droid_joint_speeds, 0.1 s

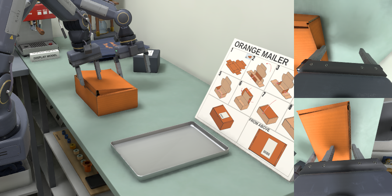R joints -49 37 -19 105 -16 43 -47, 426 -3 98, 17 0 -99, -99 -1 -17, 56. L joints -9 57 9 62 -18 58 -69, 627 44 69, 10 -23 -97, 99 1 10, 110. Torso joints 463. Base. Camera 3 -1289 625, 41 81 -41, 89 -45 0

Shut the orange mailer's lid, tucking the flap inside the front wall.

[0.23, 0.21, 0.12, -0.25, 0.21, 0.32, -0.20, 0.49, 0.00, -0.01, 0.00, 0.01, 0.00, -0.01, 0.00, 0.00, 0.000, 0.000, 0.000, 0.00]
